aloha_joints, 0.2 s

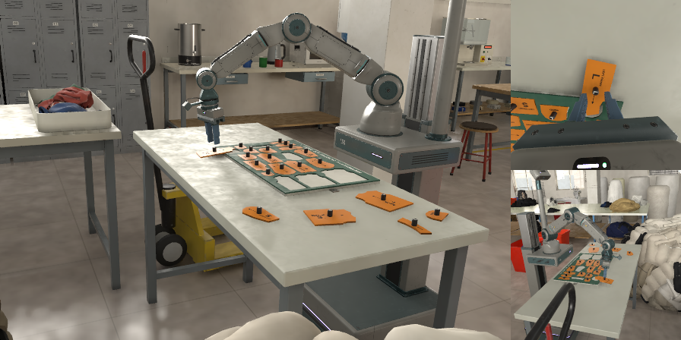R joints 27 54 7 73 -10 61 -28, 614 -245 878, -13 0 -99, 20 -98 -3, 32. Torso joints 535. Base. Camera 1275 1430 1329, -43 -85 -30, -90 44 4
[0.469, 0.945, 0.126, 1.271, -0.175, 1.060, -0.494, 0.29, 0.535, 0.000, 0.000, 0.000]

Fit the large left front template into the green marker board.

[0.469, 0.952, 0.124, 1.277, -0.176, 1.047, -0.493, 0.29, 0.535, 0.000, 0.000, 0.000]
